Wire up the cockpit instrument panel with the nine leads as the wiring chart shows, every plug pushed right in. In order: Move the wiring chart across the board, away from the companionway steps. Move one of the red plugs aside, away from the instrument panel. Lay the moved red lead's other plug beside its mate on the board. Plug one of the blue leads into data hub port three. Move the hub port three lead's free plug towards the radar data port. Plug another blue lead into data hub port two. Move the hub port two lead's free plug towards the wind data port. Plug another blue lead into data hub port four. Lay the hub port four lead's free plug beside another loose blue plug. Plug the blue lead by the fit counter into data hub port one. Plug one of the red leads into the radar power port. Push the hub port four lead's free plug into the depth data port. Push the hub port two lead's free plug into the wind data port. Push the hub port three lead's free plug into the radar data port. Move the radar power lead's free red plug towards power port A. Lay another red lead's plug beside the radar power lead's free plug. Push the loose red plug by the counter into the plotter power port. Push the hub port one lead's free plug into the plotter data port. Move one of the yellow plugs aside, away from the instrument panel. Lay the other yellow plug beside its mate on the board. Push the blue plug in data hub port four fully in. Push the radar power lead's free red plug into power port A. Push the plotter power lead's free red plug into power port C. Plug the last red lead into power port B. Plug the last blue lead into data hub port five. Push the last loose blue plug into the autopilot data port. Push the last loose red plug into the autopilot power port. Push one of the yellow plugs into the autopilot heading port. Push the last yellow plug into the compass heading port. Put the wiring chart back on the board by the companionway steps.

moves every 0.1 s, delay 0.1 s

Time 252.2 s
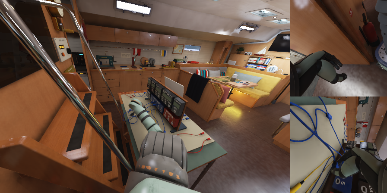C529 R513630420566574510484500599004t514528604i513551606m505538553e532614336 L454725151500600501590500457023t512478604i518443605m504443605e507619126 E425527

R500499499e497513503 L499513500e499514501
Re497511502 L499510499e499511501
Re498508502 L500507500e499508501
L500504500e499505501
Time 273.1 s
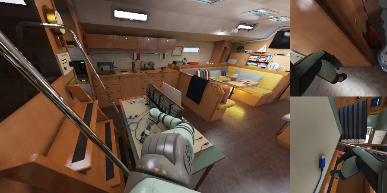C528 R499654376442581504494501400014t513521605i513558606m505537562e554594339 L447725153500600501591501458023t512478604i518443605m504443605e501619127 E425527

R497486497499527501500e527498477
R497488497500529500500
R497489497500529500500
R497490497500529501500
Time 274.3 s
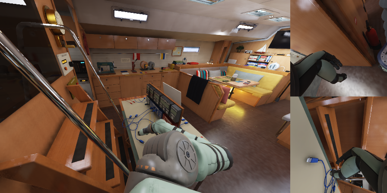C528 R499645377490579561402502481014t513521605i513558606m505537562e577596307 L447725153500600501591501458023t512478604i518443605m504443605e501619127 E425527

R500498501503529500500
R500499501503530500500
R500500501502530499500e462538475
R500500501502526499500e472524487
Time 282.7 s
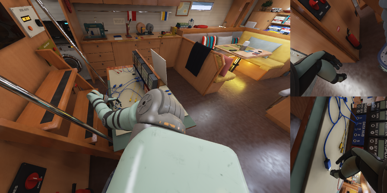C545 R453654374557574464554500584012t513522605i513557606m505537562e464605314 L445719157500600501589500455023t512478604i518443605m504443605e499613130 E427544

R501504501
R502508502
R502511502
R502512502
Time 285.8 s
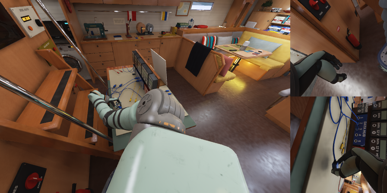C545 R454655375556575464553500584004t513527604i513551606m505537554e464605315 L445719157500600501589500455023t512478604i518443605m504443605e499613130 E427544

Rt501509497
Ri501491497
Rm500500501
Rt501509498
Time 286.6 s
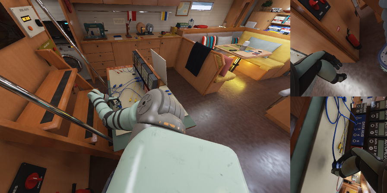C545 R454653375557574465553500585005t513527605i513551606m505538553e464605314 L445719157500600501589500455023t512478604i518443605m504443605e499613130 E427544

R504474515500490500500
R506466521500486500500e513509504
R508463526500483499500t501510497
R509465530500482499500t501512497i501489497
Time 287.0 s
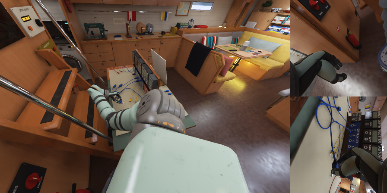C545 R456642382561575473540500592005t512527605i513551606m505538553e468608315 L445719158500600501589500455023t512478604i518443605m504443605e499613130 E427544

R509474536500481500500t502513496i502487496
R510484541500481500500t502515495i502486495m500500499
R512492545500482500500t502516495i503484494
R514498548500482500500t502517494i503482493
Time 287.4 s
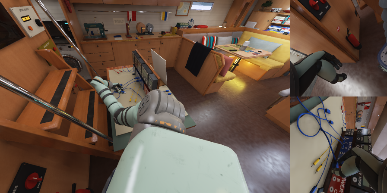C545 R459632395566574489516500599004t512528605i513551606m505538553e476609324 L445719158500600501589500455023t512478604i518443605m504443605e499613130 E427544

R514504548500481501500
R513508546500481501500e533491529
R514514542500482501500
R516518538500484501500
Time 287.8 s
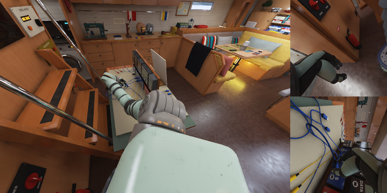C545 R465633419567573510485501599004t512528605i513551606m505538552e488605337 L445719157500600501589500455023t512478604i518443605m504443605e498613130 E427544

R519519530501488501500
R523518522501493501500
R525514516500497501500
R524511510
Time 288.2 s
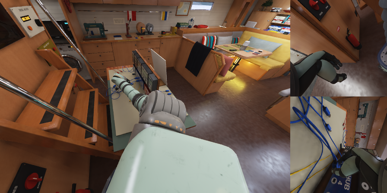C545 R473641433565573522467501594004t512528605i513551606m505538552e497602344 L445719157500600501589500455023t512478604i518443605m504443605e498613130 E427544

R521506507t502515495i502485495
R517502505t502510497i501490497
R512500503t502508497i501492497
R507499502
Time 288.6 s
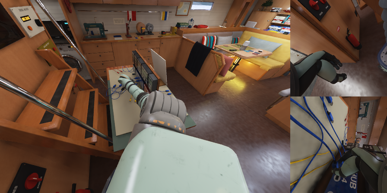C545 R482645437564573522467501594004t512528605i513551606m505538552e503601345 L445719157500600501589501455023t512478604i518443605m504443605e498613130 E427544

Rm500500501
R501498499i501492498
hold
hold
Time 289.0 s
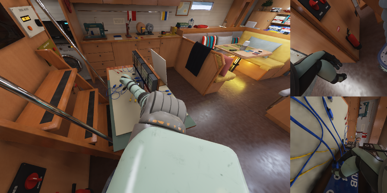C545 R484645438564574522467501594005t513527604i513551605m505538553e504601346 L445719157500600501589500455023t512478604i518443605m504443605e498613130 E427544

hold
hold
hold
R499498499
hold
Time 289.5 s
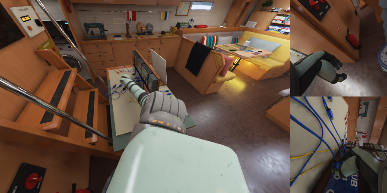C545 R484645438564574522467501594005t513527604i513551606m505538553e504601346 L445719157500600501589500455023t512478604i518443605m504443605e498613130 E427544

hold
hold
R502497500501498500500
R505497501501496500500
R508497501501495501500t501509498i502490497
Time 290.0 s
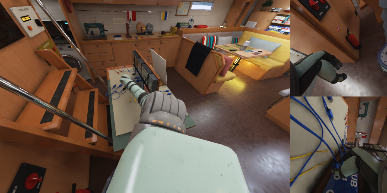C545 R484645438564573523465500594005t513527604i513551606m505538553e505602345 L445719157500600501589500455023t512478604i518443605m504443605e498613130 E427544

R509497502502495501500
R509498502
R507498502
R505498501
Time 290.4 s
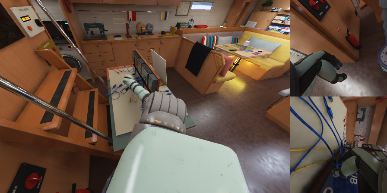C545 R487644439561574528460498592005t513527605i514551606m505538553e511603345 L444719157500600501589501455023t512478604i518443605m504443605e498613130 E427544

R503498501
R502498500t501510497
R502498500t501512496i501488496m500500499
Rt501514495i502486495
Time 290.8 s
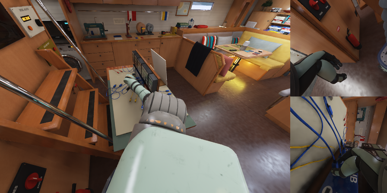C545 R489644440562573528460498591005t513527605i514551606m505538553e512603345 L445719157500600501589500455023t512478604i518443605m504443605e499613130 E427544

Rt501515495i502485494
Rt501517494i503483493
Rt501518493i502482492
Rt502522491i503478490m500500501
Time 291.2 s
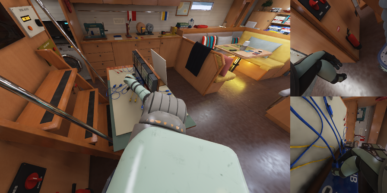C545 R489644440562574528460498591004t513528604i514551606m505538552e512603345 L445719157500600501589500455023t512478604i518443605m504443605e498613130 E427544

R501498499t504533483i507468482
Rt505537479i508465478
R503499499
R505499500i508464477
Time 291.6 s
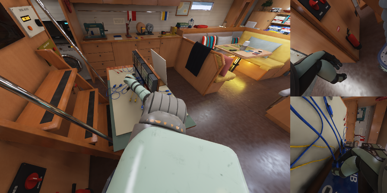C545 R489644439562573528460498591003t513529604i514550605m505538553e512603345 L445719157500600501589500455023t512478604i518443605m504443605e498613130 E427544

R507498501m500500499
R509499501500500500500
R510499501
R510499501
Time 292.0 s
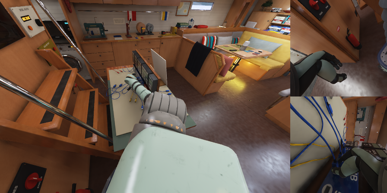C545 R491644440561574529459498591003t514529604i513551605m505538553e514603345 L445719157500600501589500455023t512478604i518443605m504443605e499613130 E427544

R510499501
R510500501
R510500501
R509500501
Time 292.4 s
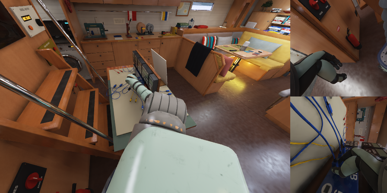C545 R492644440561574529459498591002t515530604i513551605m505538552e515603345 L445719157500600501589500455023t512478604i518443605m504443605e500613130 E427544

R507500501
R503499500
R503499500
Rt503535480
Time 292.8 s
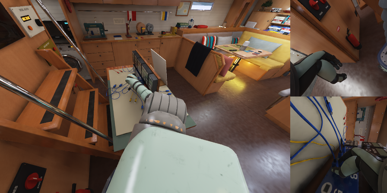C545 R492644440561574529459498591002t515529604i513551605m505538552e514603345 L445719157500600501589500455023t512478604i518443605m504443605e499613130 E427544

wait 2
R502499500t501520492i504479491
R500498499500500500500t501500500i500499500
R498494497t500499500i500501500
R495489496t501501500
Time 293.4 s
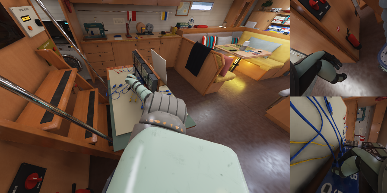C545 R491644440561574529459498591004t514528604i513551606m505538552e514603345 L445719157500600501589500455023t512478604i518443605m504443605e499613130 E427544

R488482493t500500499
R480476490500501500500t500499499i500500499
R471474488500502500500t499493500i500505500m500500502
R464474488499503500500i500505500m500499506
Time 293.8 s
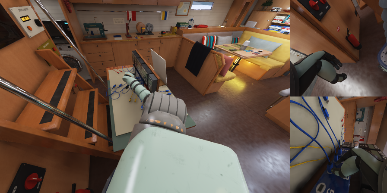C545 R487639438561574529459498591005t514528604i513552605m505538552e511604344 L444719157500600501589501455023t512478604i518443605m504443605e498613129 E427544

R461473488499504500500m500499504
R463474487499504499500m500499506
R470479489499503499500m500501503
R479484493499502500500m500501503
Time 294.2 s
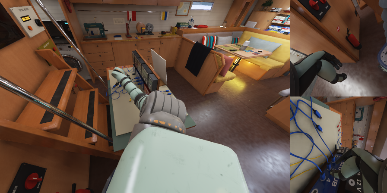C545 R472628433562574525464499593013t513522604i513557605m505537557e498602344 L445719157500600501589500455023t512478604i518443605m504443605e498613130 E427544

R490491496m500500502
R497496498t499500500m500500502
hold
Rm500500502
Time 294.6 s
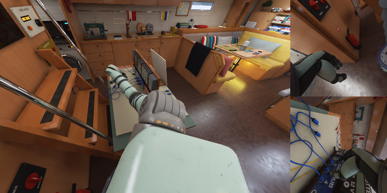C545 R464623430563574523466500594014t513521604i513557605m505537561e492600344 L445719157500600501589500455023t512478604i518443605m504443605e499613130 E427544

hold
hold
B504501500
B516504500
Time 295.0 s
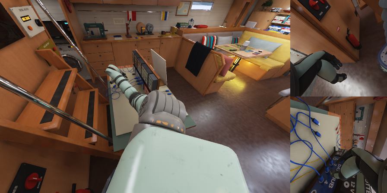C545 R464623430563574523466500594014t513521604i513557605m505537562e492600344 L445719157500600501589501455023t512478604i518443605m504443605e498613130 E427544

B531509500
B540511499
B540511499
B532509500
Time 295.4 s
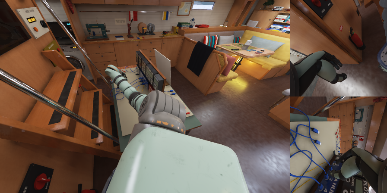C545 R463623430563574523466500594014t513521604i513557605m505537562e493600344 L444719157500600501589500455023t512478604i518443605m504443605e500613130 E427544

B517505500
hold
hold
hold
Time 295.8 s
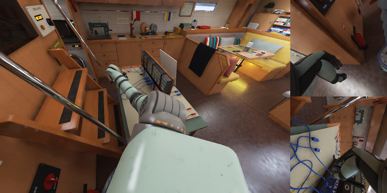C545 R466623430563574523466500594014t513521604i513557605m505537562e495601344 L446719157500600501589500454023t512478604i518443605m504443605e501613129 E427544

R496500500
hold
hold
hold
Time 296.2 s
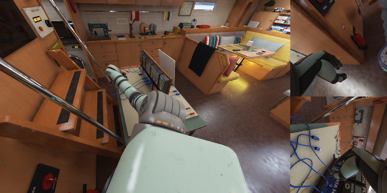C545 R464623430563574523466501594014t513521604i513557605m505537562e493600344 L445719157500600501589500455023t512478604i518443605m504443605e499613130 E427544

hold
hold
R505500491500497501500
R509502481499494501500
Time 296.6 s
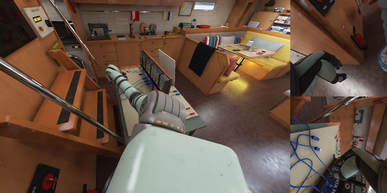C545 R464623430563575523465500594014t513521604i513557605m505537562e492600344 L444719157500600501589501455023t512478604i518443605m504443605e498613130 E427544

R516504468499490502500
R523506456499486502500
R528506449498484502500
R531508446497483503500
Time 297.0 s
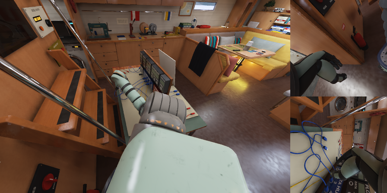C545 R472626415555577533449500586014t513521604i513557605m505537562e506613334 L445719157500600501589500455023t512478604i518443605m504443605e499613130 E427544

R531509447498482503500e560518461
R531510449498482502500e565508461
R534512453498481502500
R537514457498479501500
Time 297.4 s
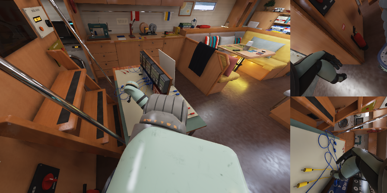C545 R483630395543580543429500571014t513521604i513557605m505537562e532621316 L444719157500600501589501455023t512478604i518443605m504443605e498613130 E427544

R540517462498477500500
R541519467499477500500
R539519475499480500500
R536519484499483500500
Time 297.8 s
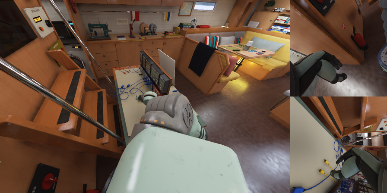C545 R499637378526580554410500544014t513521604i513557605m505537562e564610300 L444719158500600501589501455023t512478604i518443605m504443605e498613130 E427544

R531520495499488501500
R527520503499493501500
R524519508500495500500
R522518508500496500500
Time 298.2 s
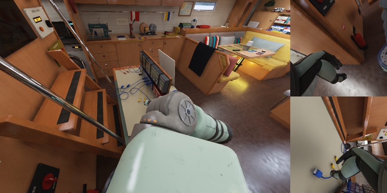C545 R514647375515581557403499525014t513521604i513557605m505537562e579594296 L444719158500600501589501455023t512478604i518443605m504443605e498613130 E427544

R517513506
R510507504500498500500
R504503502
hold
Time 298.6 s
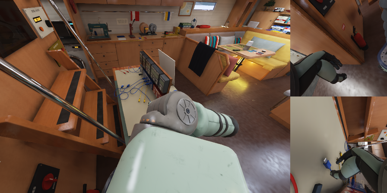C545 R521653377512581558402499521014t513521604i513557605m505537562e583588299 L444719158500600501589501455023t512478604i518443605m504443605e498613130 E427544

hold
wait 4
R498499500
hold
hold
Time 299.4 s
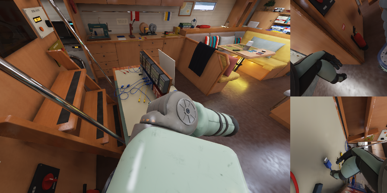C545 R521653378512581558402499521014t513521604i513557605m505537562e583587300 L444719158500600501589501455023t512478604i518443605m504443605e498613130 E427544

hold
R497505501500494500500
R496510502499488499500
R497513502499486499500
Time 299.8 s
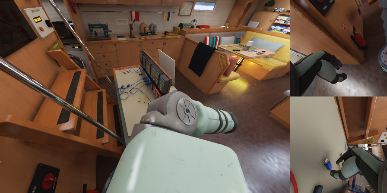C545 R520655378509581558401499515014t513521604i513557605m505537562e583586303 L444719158500600501589501455023t512478604i518443605m504443605e498613130 E427544

R498514502500487500500
R499511501
R500507500500498500500
hold
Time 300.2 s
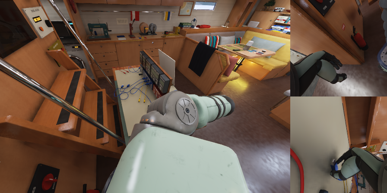C545 R519660378500581559400500501014t513521604i513557605m505537562e583576316 L444719157500600501589501455023t512478604i518443605m504443605e498613130 E427544

R499500499
hold
hold
Rt501505500i500495500
hold
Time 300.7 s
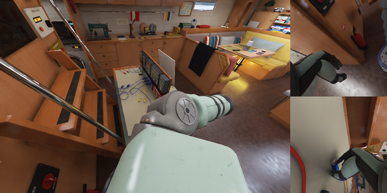C545 R519661378500581559400500501014t512521604i513557605m505537562e582576317 L444719158500600501589501455023t512478604i518443605m504443605e498613130 E427544

Ri500495500
Rt501505500i501493500
Rt501505500i501493500
Ri501492499
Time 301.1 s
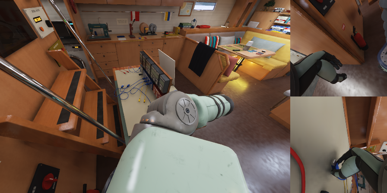C545 R519661378500581559400500501008t512525605i512554606m505537562e582576317 L444719158500600501589501455023t512478604i518443605m504443605e498613130 E427544

Rt500503500i501490499
Rt501505498i502490497m500500499
Rt501512496i503484494m500500497
Rt502517494i504480492
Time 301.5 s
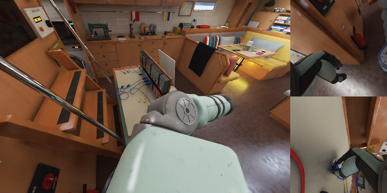C545 R519660378500581559400499501005t513527605i513552607m505537562e582576317 L444719158500600501589501455023t512478604i518443605m504443605e498613130 E427544

Rm500500497
R501501500499500499500m500500497
Ri501480492
Rm500500497
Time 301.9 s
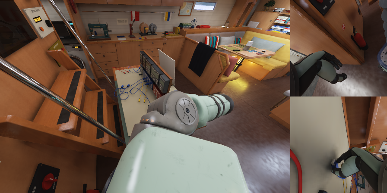C545 R519660379500581559400499501003t512529604i516551607m505537558e582576317 L444719158500600501589501455023t512478604i518443605m504443605e498613130 E427544

hold
R500501497
R499498497t504515495m500500498
R495491496498500499500
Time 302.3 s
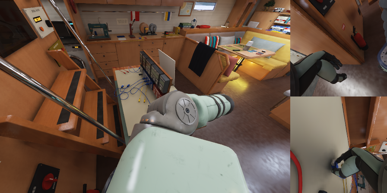C545 R519660378500581559400499501003t512528604i517551606m505537556e582576317 L444719158500600501589501455023t512478604i518443605m504443605e498613130 E427544

R488483495496500500500 L499499500
R481478492493500500500t504511496i497485494m500501498
R475475489489500500500t504507498i496490496e498485513
R472475488487497499500e495476523
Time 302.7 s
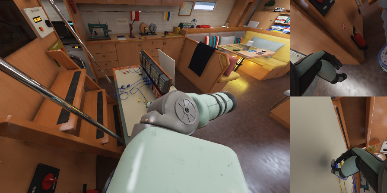C545 R513653375500585552400500501004t513527604i515550606m505538554e583573318 L444719158500600501589501455023t512478604i518443605m504443605e497613130 E427544

R472477486488494499500t502510497e490466532
R474480484490489499500t501512497i502490497e484460538
R477484482491482498500t500514496i502488496e480462534
R479487480493477497500t500516495i502486495e490491515
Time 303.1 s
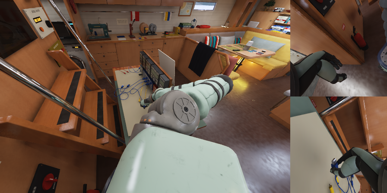C545 R502644368497593537401501488005t516527605i513550606m505538553e579560330 L444719158500600501589501455023t512478604i518443605m504443605e497613130 E427544

R478486478494473498500t500516494i503483494e498517500
R479485476494469499500t500517494i503482493e498528497
R481488478495468499500e490524506
R484492483496468499500
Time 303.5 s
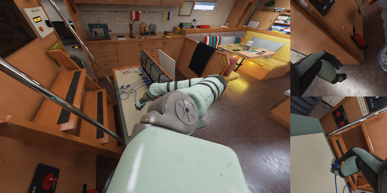C545 R493638358487596525415501448004t516528604i513551606m505538553e576563333 L444719158500600501589501455023t512478604i518443605m504443605e498613130 E427544

R490498489497468498500
R496503494498468498500
R501507498498468499500
R503508500499468499500
